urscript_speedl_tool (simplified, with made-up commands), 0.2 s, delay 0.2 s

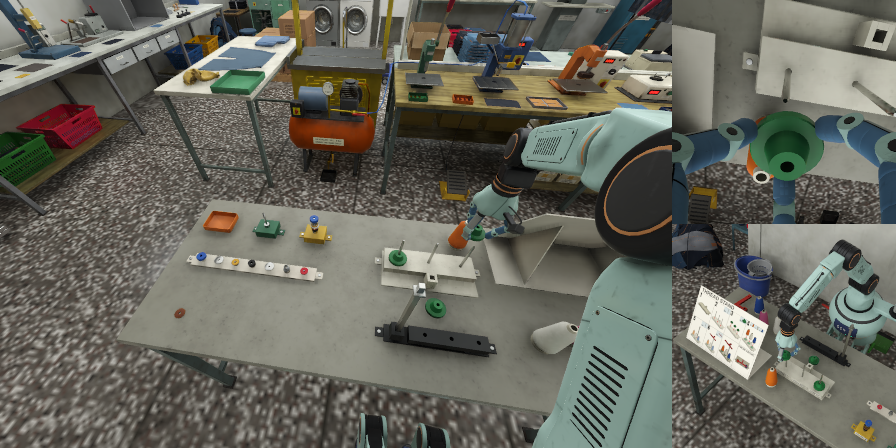R 383 521 428, 1 100 1, -88 0 47, 48, tips 0 -30 146, 30 17 146, -27 16 147. Base. Camera 1483, 0 76 65, 100 0 0

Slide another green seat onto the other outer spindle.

speedl(in_tool([0.055, -0.034, 0.034, -0.03, 0.03, 0.00]), a=5)
rq_move(195)
set_thumb([0.000, 0.000, 0.000])
set_index([0.000, 0.000, 0.000])
set_middle([0.000, 0.000, 0.000])
set_base([0.000, 0.000, 0.00])
